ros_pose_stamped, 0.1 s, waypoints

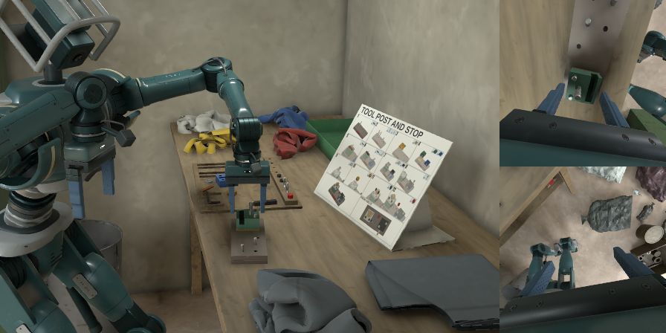R 290 -331 1059, 0 0 -100, 0 -100 0, 110. L 464 139 873, 0 0 -100, -96 -27 0, 66. Base. Camera 857 -1369 1519, -24 92 -32, 97 25 0
right_pose: {position: {x: 0.2895, y: -0.3314, z: 1.0586}, orientation: {x: -1.000, y: 0.000, z: 0.000, w: 0.000}}
right_gripper: {position: 0.1100}
left_pose: {position: {x: 0.4642, y: 0.1387, z: 0.8729}, orientation: {x: -0.797, y: 0.604, z: 0.000, w: 0.002}}
left_gripper: {position: 0.0658}
base: {forward: 0.0000, left: 0.0000, turn_left: 0.000}

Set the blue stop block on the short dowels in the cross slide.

right_pose: {position: {x: 0.2895, y: -0.3311, z: 1.0588}, orientation: {x: -1.000, y: 0.000, z: 0.000, w: 0.000}}
left_pose: {position: {x: 0.4443, y: 0.1823, z: 0.8903}, orientation: {x: -0.740, y: 0.672, z: 0.000, w: 0.002}}
base: {forward: 0.0004, left: 0.0002, turn_left: 0.000}
